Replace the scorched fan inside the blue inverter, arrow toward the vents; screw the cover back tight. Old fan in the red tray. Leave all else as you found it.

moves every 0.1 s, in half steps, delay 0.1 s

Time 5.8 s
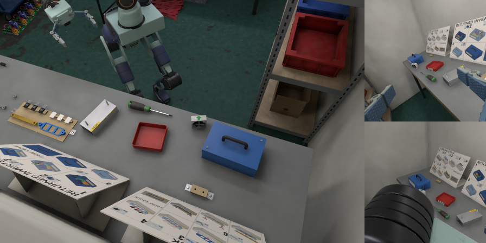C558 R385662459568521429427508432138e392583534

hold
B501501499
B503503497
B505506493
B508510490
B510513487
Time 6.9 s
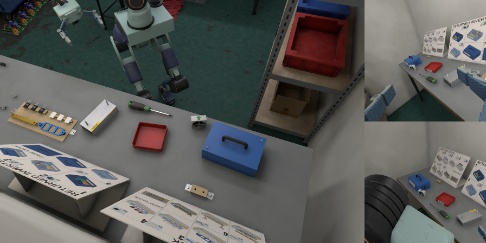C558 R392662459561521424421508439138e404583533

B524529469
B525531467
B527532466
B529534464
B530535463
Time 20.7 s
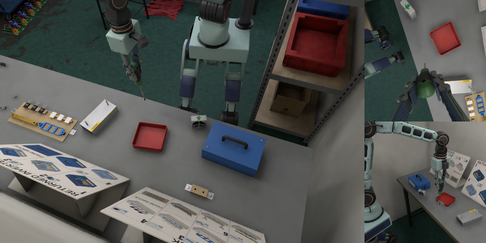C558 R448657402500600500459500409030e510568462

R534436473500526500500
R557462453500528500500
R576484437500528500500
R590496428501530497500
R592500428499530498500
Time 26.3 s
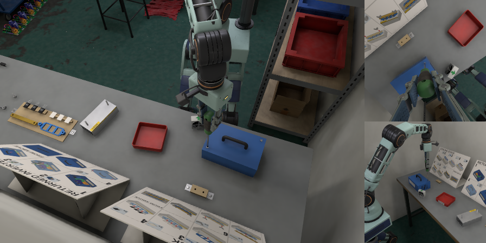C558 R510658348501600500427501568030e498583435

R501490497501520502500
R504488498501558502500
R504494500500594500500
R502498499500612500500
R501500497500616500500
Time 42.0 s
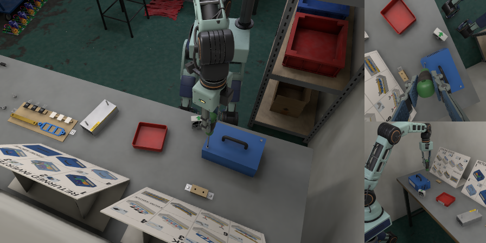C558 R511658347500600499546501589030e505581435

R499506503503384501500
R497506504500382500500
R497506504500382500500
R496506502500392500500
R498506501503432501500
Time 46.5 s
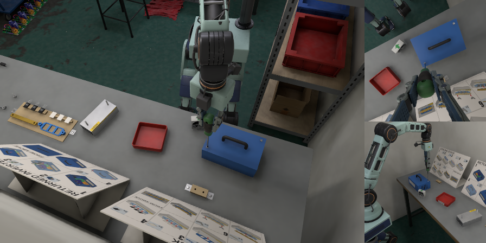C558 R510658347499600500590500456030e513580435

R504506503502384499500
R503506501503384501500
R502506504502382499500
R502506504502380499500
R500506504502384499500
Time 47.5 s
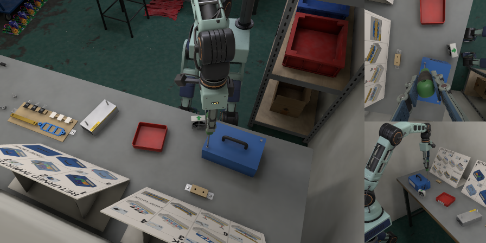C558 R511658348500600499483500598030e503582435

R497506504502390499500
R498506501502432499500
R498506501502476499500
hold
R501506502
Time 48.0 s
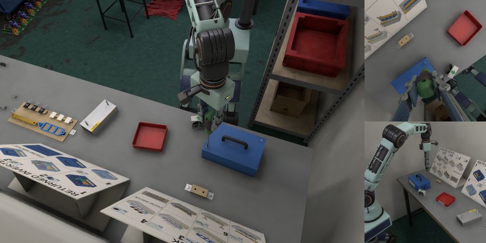C558 R511658348500600500428500569030e498584435

R501504502
R501496502502504499500
R500488500502518499500
R502488499502556499500
R502494499500594500500
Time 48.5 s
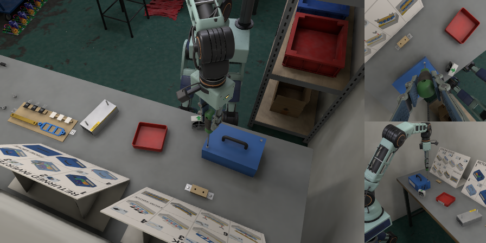C558 R511656348500600500437500577030e498583435

R502500499500610500500
R501500497500616500500
R501500497500612500500
R499500498500614500500
R499498498500614500500
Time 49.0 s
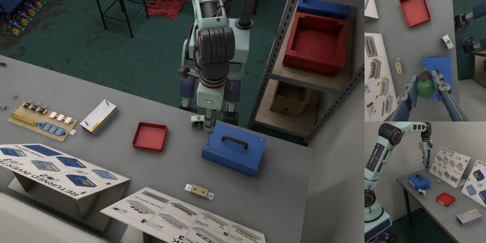C558 R511656348500600500535500594030e504581435

R498498496500614500500
R498500496500614500500
R499500498499616498500e511498499
R497500499499616498500
R496500500502614499500
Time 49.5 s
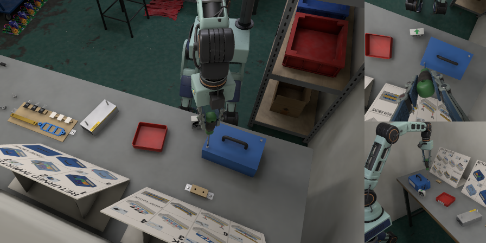C558 R511656347500600500599500512030e509580435

R498500501502612499500
R498500501500614500500
R496498502500616500500
R496498502500614500500
R498500501500614500500
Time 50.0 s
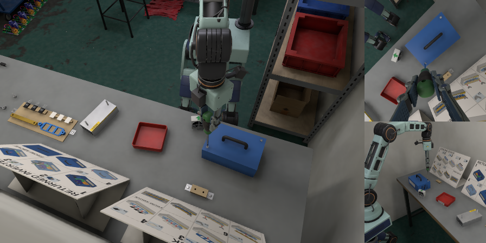C558 R510656347500600500556500417030e514580435

R499500503500614500500
R499500503500616500500
R499500503499616498500
R499500503500616500500
R499502503502606499500
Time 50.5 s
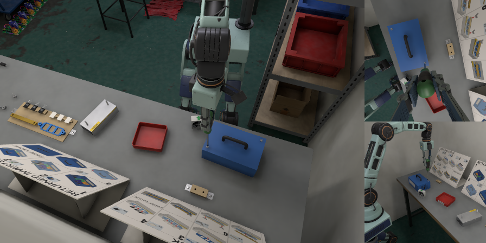C558 R509656348500600500452500412030e519579435

R503508501500564500500
R500512500500514500500
R500508500500454500500
R499506498500406500500
R499506498500388500500e475502499
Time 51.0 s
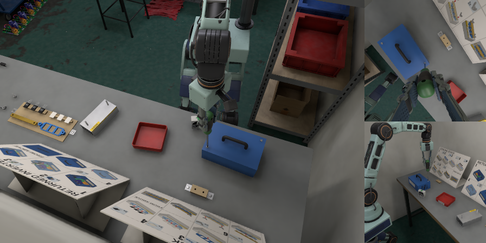C558 R510658348500600499440499420030e521579435

R501506497501386502500
R501506497503382501500
R501506497502380499500
R500506500502380499500
R503506501500382500500
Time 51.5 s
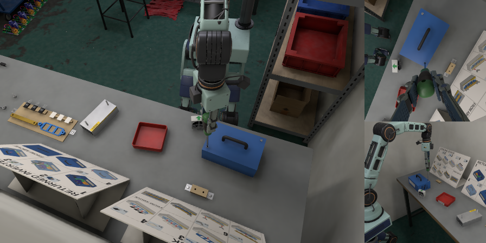C558 R510658347500600499544500410030e516580435

R503506501501384502500
R502506499503384501500
R502506499503380501500
R503506501502382499500
R502506504502384499500
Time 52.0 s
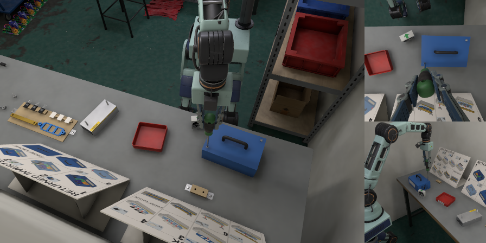C558 R511658347499600499600501498030e511580435

R502506504503382501500e473506499
R502506504501380502500
R500506504502384499500
R499506503502384499500
R499506503503384501500
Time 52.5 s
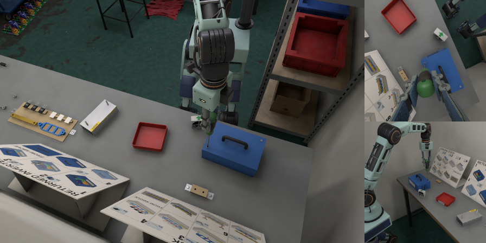C558 R511658347500600499547501588030e505581436

R499506503503382501500
R499506503502382499500
R497506504500384500500
R497506504500392500500
R498506501502430499500
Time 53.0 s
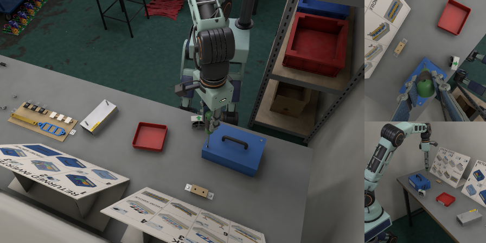C558 R511657348499600499442500582030e500582435

R500506500502476499500
Re489506496
hold
hold
R500496500502506499500
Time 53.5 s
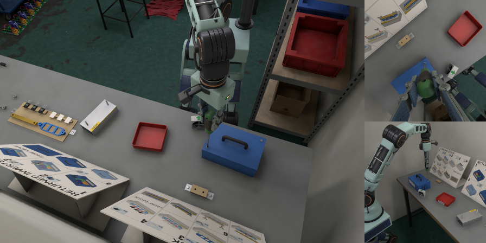C558 R511657348500600499427500569030e497584435

R500490500502518499500
R500488500502556499500
R502494499500594500500
R504498498500610500500
R501500497500614500500
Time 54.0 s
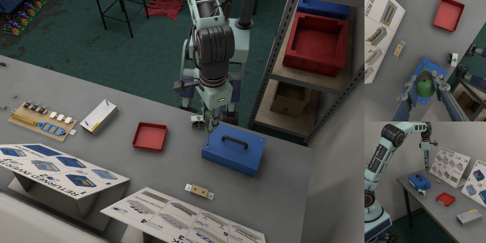C558 R511656348500600500471500596030e500583435

R499500498500614500500
R499500498500614500500
R499500498500614500500
R498498496500616500500
R498498496500614500500
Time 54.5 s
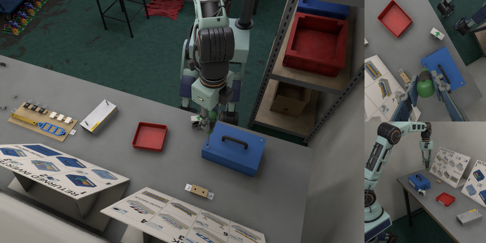C558 R511656347500600500572500570030e506581435

R497500499500614500500
R497500499499614498500
R497500499499612498500
R498500501502612499500
R498500501502614499500
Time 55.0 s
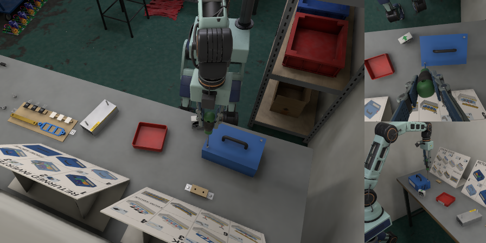C558 R510656347500600500595500469030e512580435

R498500501500614500500e509498500
R496498502500614500500
R496498502500616500500
R499500503499614498500
R501500502500614500500
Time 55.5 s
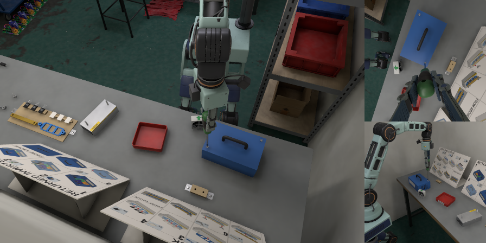C558 R510656347500600500517500401030e515579435

R499500503500614500500
R501502502500614500500
R499502503500606500500
R499506503500568500500
R500512500500514500500
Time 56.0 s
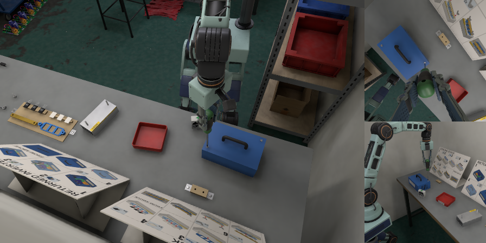C558 R510657348499600500425499434030e520579435

R499510498500454500500
R499508498500406500500
R499506498500386500500
R501506497501380502500
R501506497501382502500
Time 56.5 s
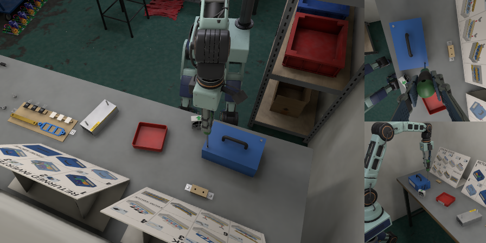C558 R509657348500600499480499402030e518579435

R501506497502380499500
R502506499502380499500
R502506499501380502500
R503506501501380502500e475504499
R503506501502380499500
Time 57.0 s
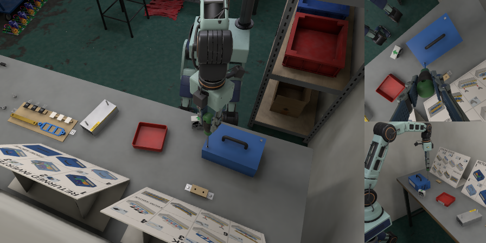C558 R510657347499600499579500439030e514580435

R501506502502380499500
R503506501503382501500
R504506503503380501500
R502506504502380499500
R500506504502382499500
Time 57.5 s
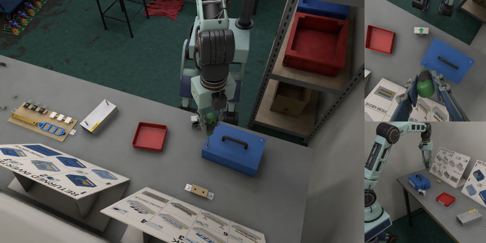C558 R511657347499600499589501546030e509580435

R499506503503382501500
R499506503503380501500
R500506504503382501500
R498506505500380500500e469510499
R497506504500378500500
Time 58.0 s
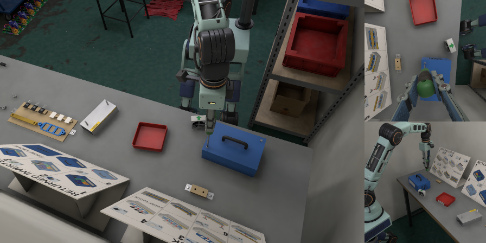C558 R511657348499600499498501600030e503582435

R496506502502382499500
R498506501503380501500
R498506501501380502500
R496506502500388500500
R496506500502432499500
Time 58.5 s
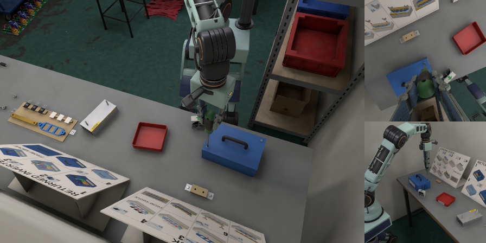C558 R511657348499600500410499543030e496584435

R497506499502474499500
R500506500
R500506500500498500500
hold
R500504500
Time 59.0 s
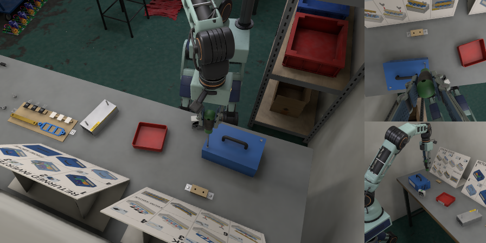C558 R511657348499600500403500523030e494585435

R500490500502506499500
R501472502500518500500
R508462503500552500500
R517462503500588500500
R523466502502604499500
